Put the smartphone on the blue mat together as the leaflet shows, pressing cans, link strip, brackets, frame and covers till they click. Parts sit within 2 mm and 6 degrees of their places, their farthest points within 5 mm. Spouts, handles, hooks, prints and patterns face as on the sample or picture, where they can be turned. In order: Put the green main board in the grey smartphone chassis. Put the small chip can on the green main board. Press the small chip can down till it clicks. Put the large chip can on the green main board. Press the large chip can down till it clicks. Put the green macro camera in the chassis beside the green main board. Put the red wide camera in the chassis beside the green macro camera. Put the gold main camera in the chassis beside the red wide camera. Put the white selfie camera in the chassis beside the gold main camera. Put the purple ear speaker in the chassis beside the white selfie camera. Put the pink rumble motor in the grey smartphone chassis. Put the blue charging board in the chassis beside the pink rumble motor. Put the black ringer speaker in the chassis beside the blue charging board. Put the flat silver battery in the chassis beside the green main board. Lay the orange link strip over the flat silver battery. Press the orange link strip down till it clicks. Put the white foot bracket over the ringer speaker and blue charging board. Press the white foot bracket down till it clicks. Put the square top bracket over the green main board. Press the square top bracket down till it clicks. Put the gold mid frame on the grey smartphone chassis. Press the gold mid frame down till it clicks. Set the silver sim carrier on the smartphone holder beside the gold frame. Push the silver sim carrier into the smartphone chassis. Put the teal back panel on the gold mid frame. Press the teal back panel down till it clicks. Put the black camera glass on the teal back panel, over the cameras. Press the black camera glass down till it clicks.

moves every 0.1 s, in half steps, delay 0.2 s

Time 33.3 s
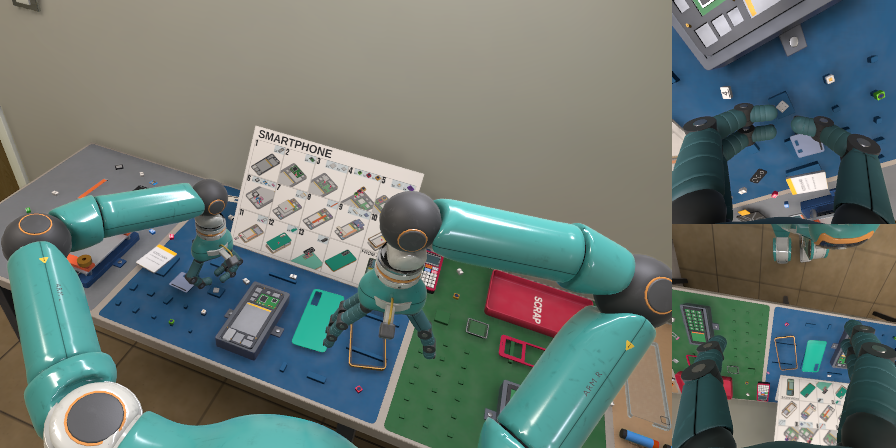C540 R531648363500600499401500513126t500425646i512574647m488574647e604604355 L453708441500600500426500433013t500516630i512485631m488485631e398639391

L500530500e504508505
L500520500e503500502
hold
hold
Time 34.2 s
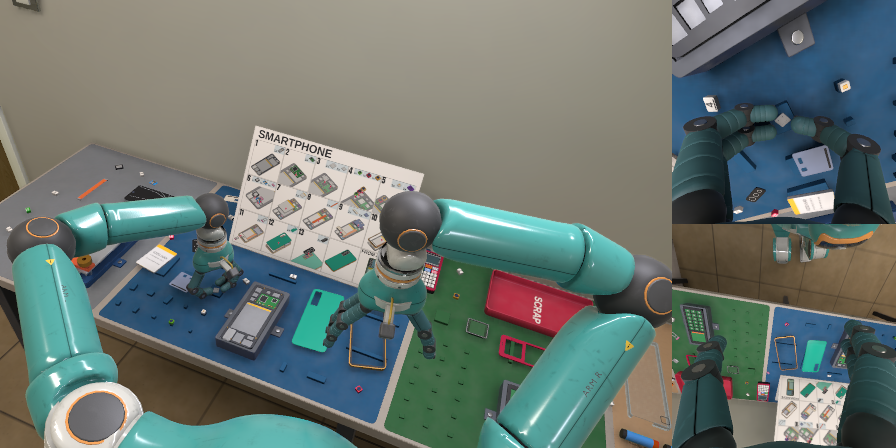C540 R531648363500600499401500513126t500425646i512574647m488574647e604604355 L453714441500600500426500433012t500515630i512486631m488486631e398640392

Lt500496500i500505500m500505500
Lt500501500i500502500m500505500
Lt500499499i500501499m500501499
Lt500497497i500502498m500502498
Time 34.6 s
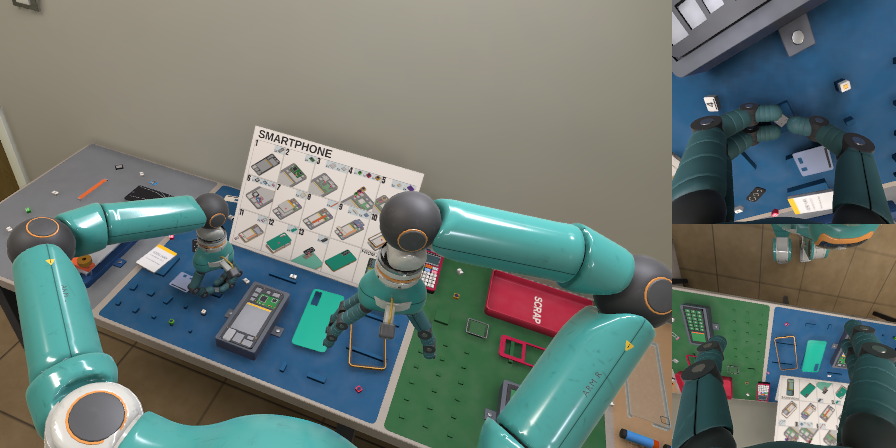C540 R531648363500600499401500513126t500425646i512574647m488574647e604604355 L453714441500600500426500433005t500512630i512490631m488490631e398640392

Lt500497498i500501499
Li500502499
L500498500
L500492500
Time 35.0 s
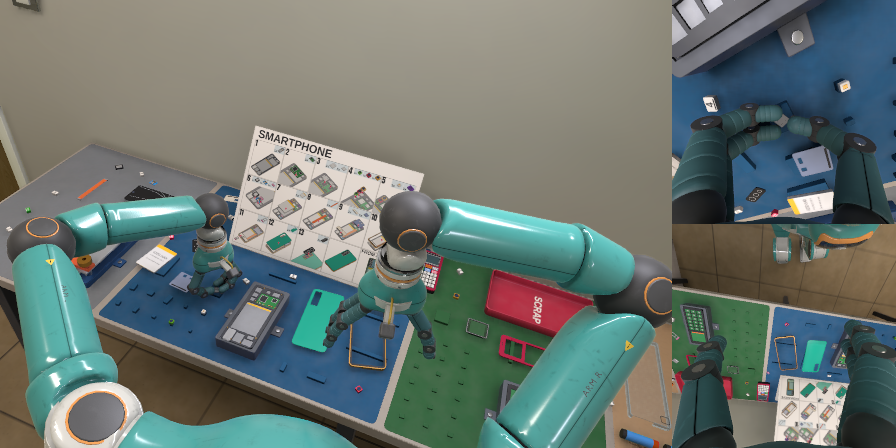C540 R531648363500600499401500513126t500425646i512574647m488574647e604604355 L453714441500600500426500433005t500512630i512490630m488490631e398640392

L500486500
L500482500
L500482500
L500482500
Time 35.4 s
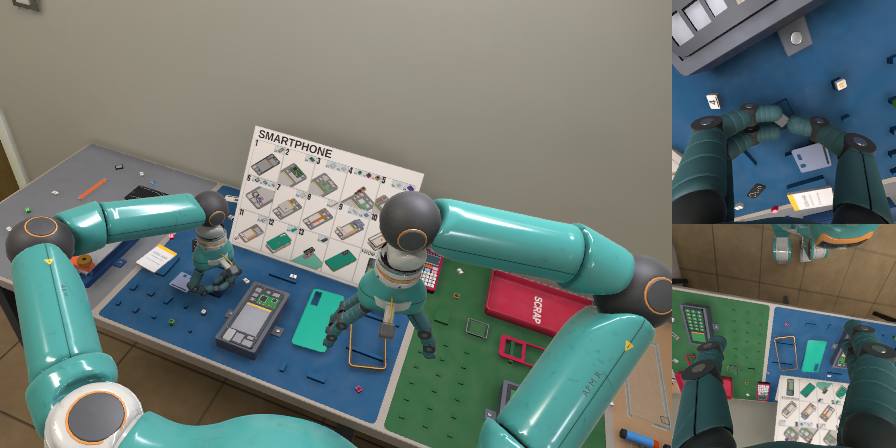C540 R531648363500600499401500513126t500425646i512574647m488574647e604604355 L453711441500600500426500433005t500512630i512490630m488490631e398639392

hold
hold
hold
hold
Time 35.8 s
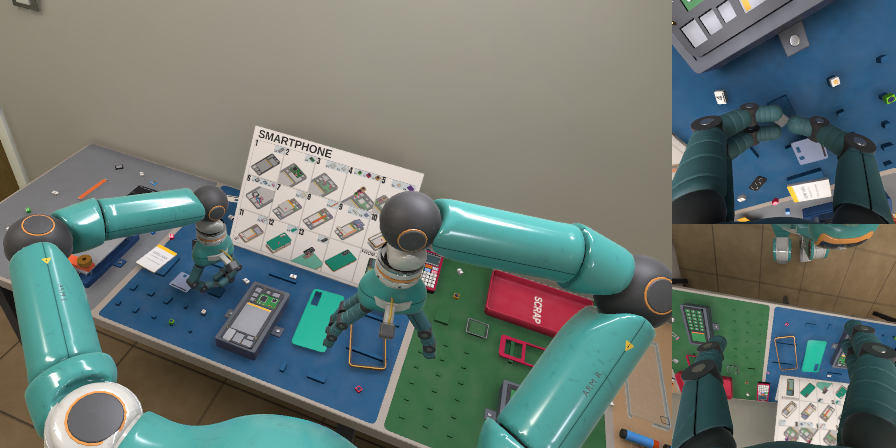C540 R531648363500600499401500513126t500425646i512574647m488574647e604604355 L453709441500600500426500433005t500512630i512490630m488490631e398639392

R506508513500506500500 L502484501
R514516529500514500500 L504466500500504500500
R523528548500526500500 L518460497500524500500
R532540565500534500500 L535466490500548500500
R539548577500540500500 L546478487498574499500
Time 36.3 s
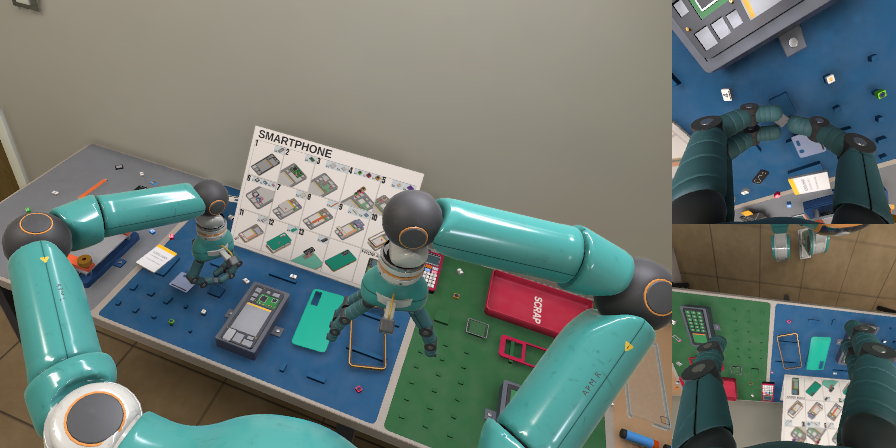C540 R534651368500600499403501524126t500425646i512574647m488574647e606607355 L455703440500600500421500439005t500512630i512490630m488490631e398637392

R539548580502542501500e520528502 L548490488498590499500e527496513
R538548579502540501500e515524502 L551498488498596499500
R534544573500538500500e510522506 L557498484500598500500t500497498
R526532554500528500500 L557500484500598500500t500496498i500503499m500503499
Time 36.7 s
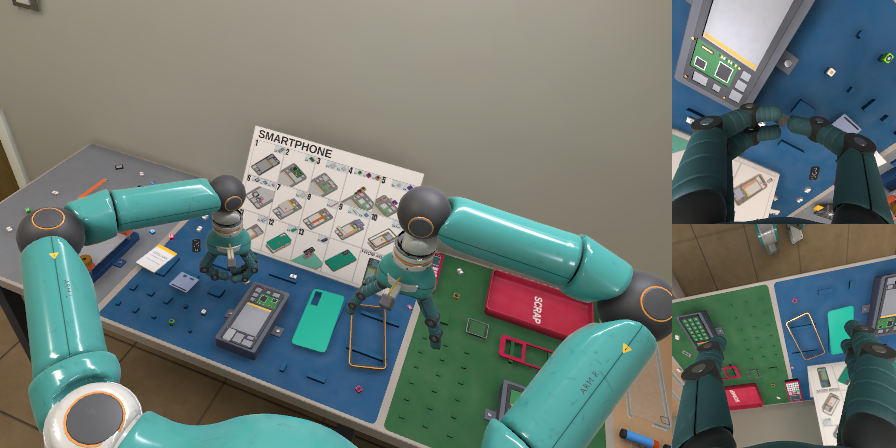C540 R543662386500600499415500552126t500425646i512574647m488574647e610614356 L465700438501600500400501498005t500512630i512490630m488490631e404636395

R518520533503518499500 L556500486498598499500
R507510516 L552502486498596499500
L549502487498596499500e531508513
L546510487500588500500m500503498e532504512
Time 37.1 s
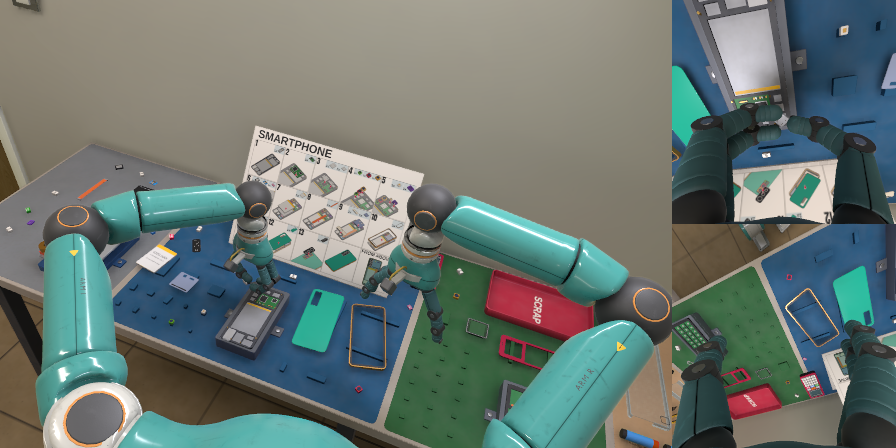C540 R547667394500600499424501565126t500425646i512574647m488574647e611616357 L479700434501600500432500573005t500512630i512490631m488490631e412638399

L542518487500572500500
L527524493501542498500
L512534495
L505520499500502500500
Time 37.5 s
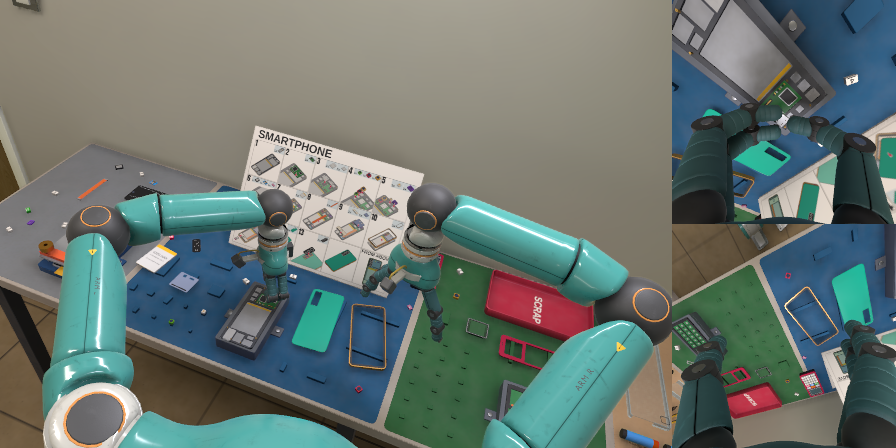C540 R547667394500600500424500564126t500425646i512574647m488574647e611617358 L486704432501600500468500595005t500512630i512490631m488490631e418641401

R500500500
L500500500
hold
hold
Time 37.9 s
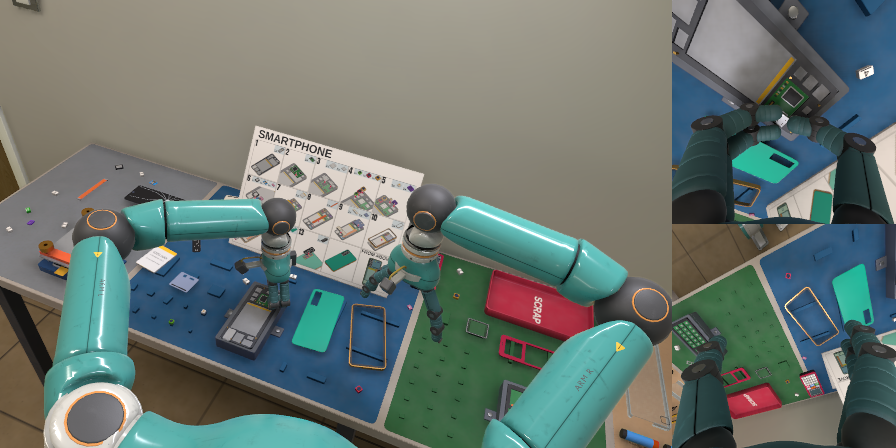C540 R547667394500600500423500564126t500425646i512574647m488574647e611617358 L487707432501600500469500595005t500512630i512490631m488490631e418642401

L497502501
L498502499500498500500
L498504499
L500506500
hold
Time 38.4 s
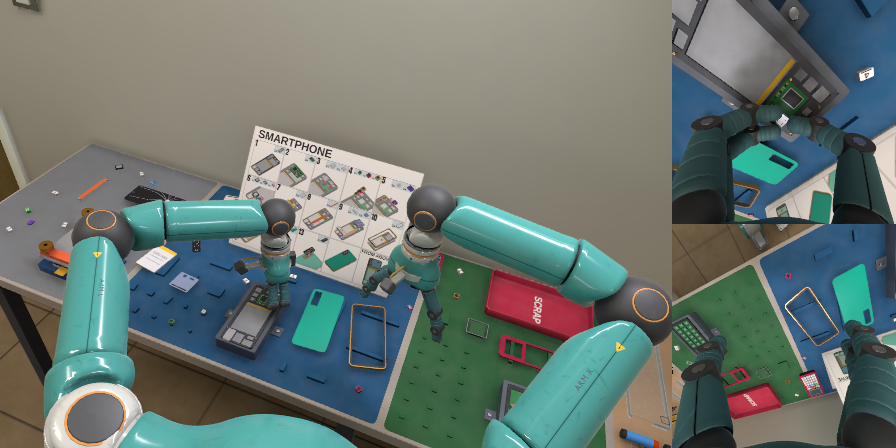C540 R547667394500600500423500564126t500425646i512574647m488574647e611617358 L487707432501600500469500595005t500512630i512490631m488490631e418642401

L500502500
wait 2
Lt500498499i500502499m500502499
Lt500501500i500501500m500501500
Lt500502500i500498500m500498500
Lt500503500i500497500m500497500
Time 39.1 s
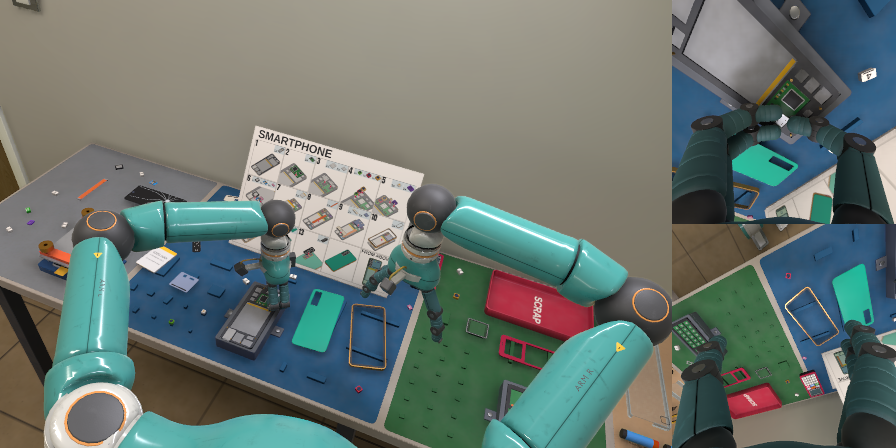C540 R547667394500600500423500564126t500425646i512574647m488574647e611617358 L487708432501600500469500595005t500512630i512490631m488490631e418643401

Lt500504500i500495500m500495500
hold
hold
hold
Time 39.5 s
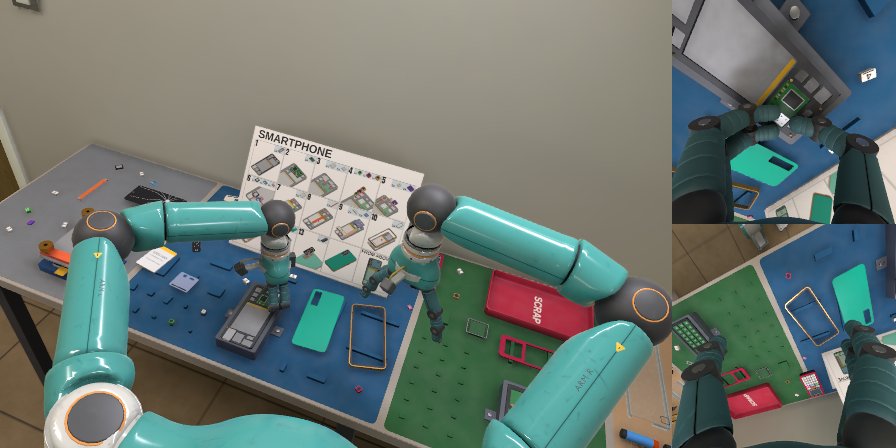C540 R547667394500600500423500564126t500425646i512574647m488574647e611617358 L487708432501600500468500595011t500515630i512487631m488487631e418643401

hold
L500496500
L500490500
L500484500
L500486500
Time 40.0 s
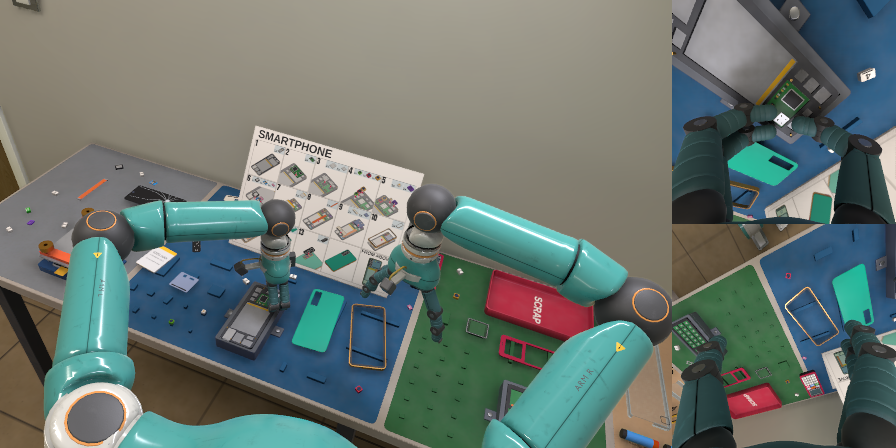C540 R547667394500600500423500564126t500425646i512574647m488574647e611617358 L487706432501600500469500595014t500516630i512485631m488485631e418642401

L500492500
hold
hold
L503500490492500498500
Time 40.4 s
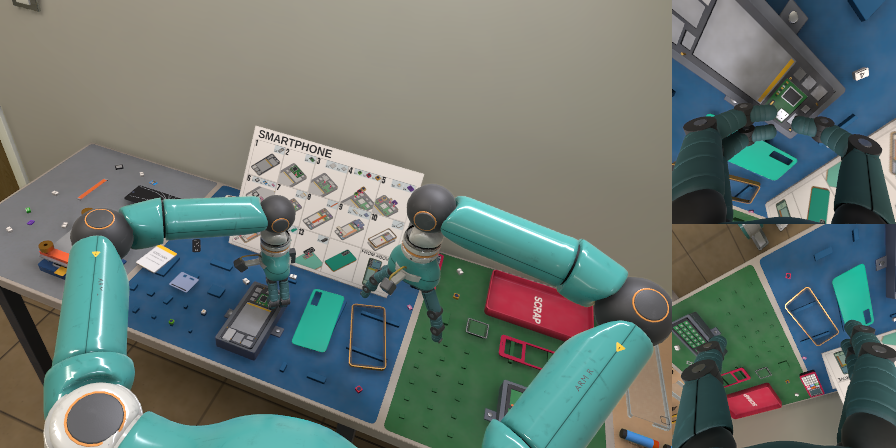C540 R547667394500600500423500564126t500425646i512574647m488574647e611617358 L487705432501600500469500595014t500516630i512485631m488485631e418641401

L508502482486500496500
L510508478484500496500
L506516481486500496500
L503520488492500498500
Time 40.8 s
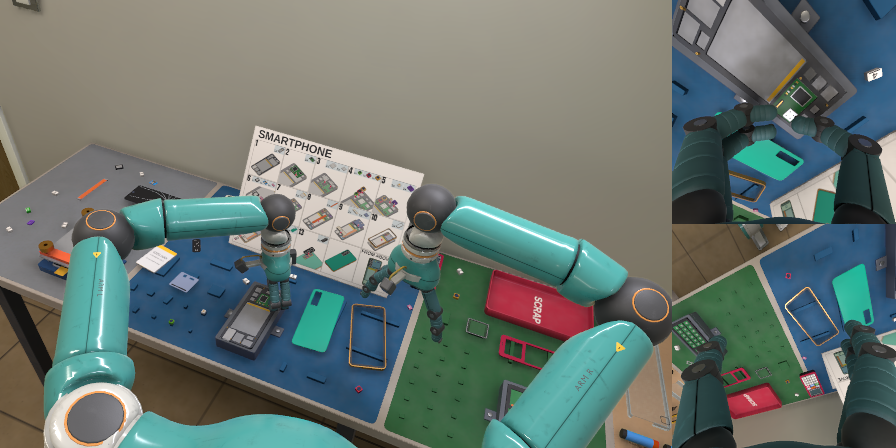C540 R547667394500600500423500564126t500425646i512574647m488574647e611617358 L488706428503600491469510594014t500516630i512485631m488485631e418643402

L502518497
L501522498
L499526497
L500530496497500501500t500502503
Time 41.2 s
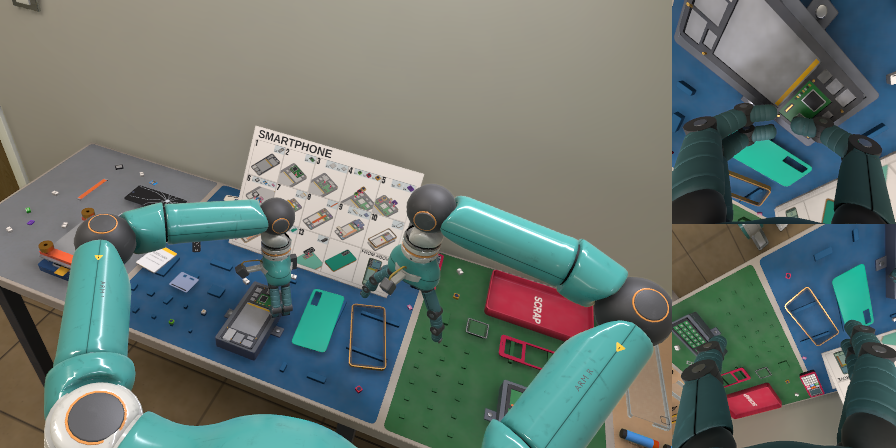C540 R547667394500600500423500564126t500425646i512574647m488574647e611617358 L489708427504599490469511594012t500514626i512485631m488485631e418645402

L500532496t500503505e503510502
L500532496t500504507
Lt500505508
Lt500506509i500499502
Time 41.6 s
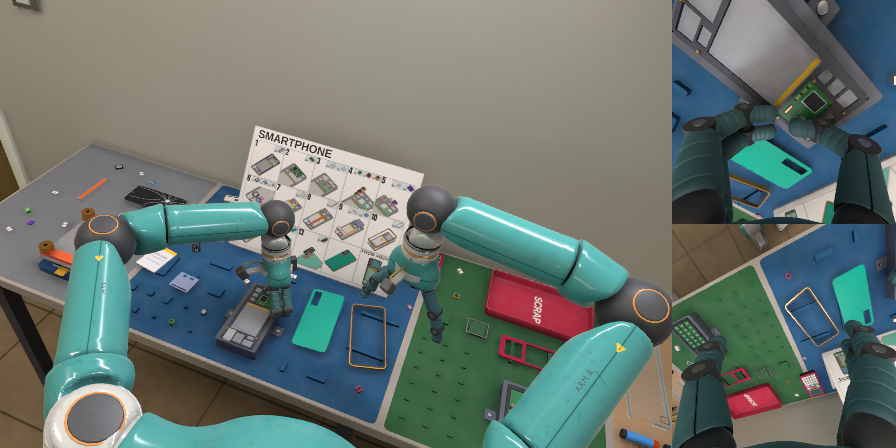C540 R547667394500600500423500564126t500425646i512574647m488574647e611617358 L489709427505599490468511594010t500512624i512486629m488485631e419645402

Lt500508510
Lt500509511
L498522496t500511512i500498503
L498510496t500512512
L498492496t500513512
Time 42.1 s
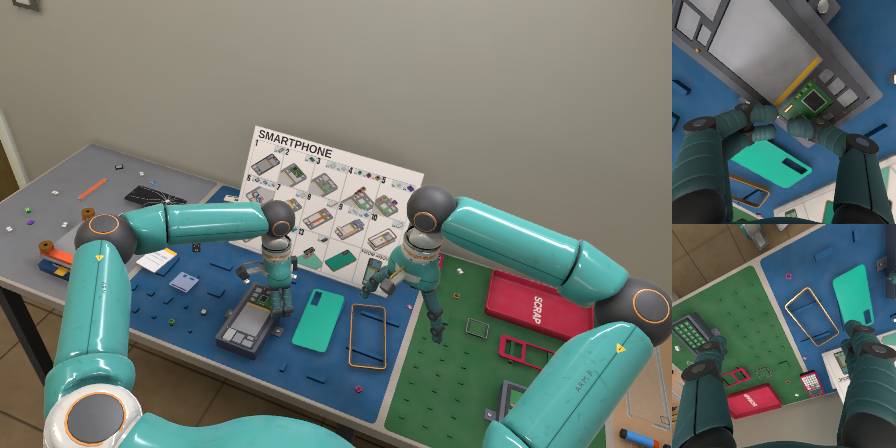C540 R547667394500600500423500564126t500425646i512574647m488574647e611617358 L489709427504599490468511594009t500512626i512486630m488485631e419645402

L497476498t500513510i500500499
L496470502
L499470502t500503500
L500480500t500494494
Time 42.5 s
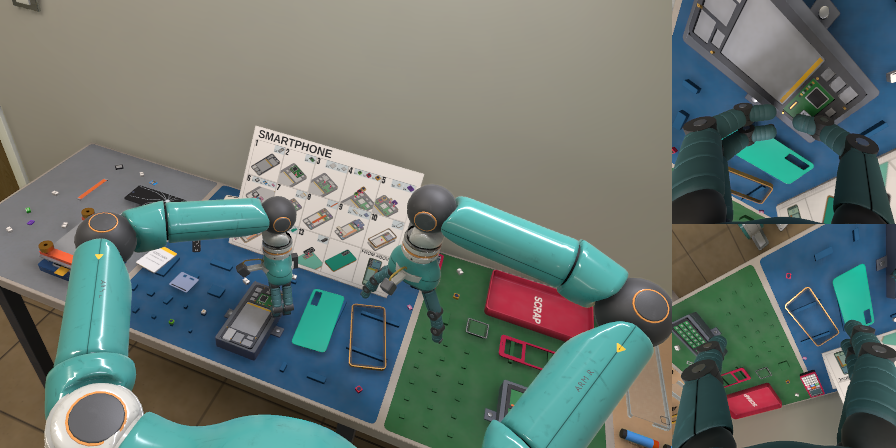C540 R547667394500600500423500564126t500425646i512574647m488574647e611617358 L489704427504599489469512594022t500524637i512485631m488485631e418643402

L500492500t500492493
Lt500494494
Lt500497497
hold
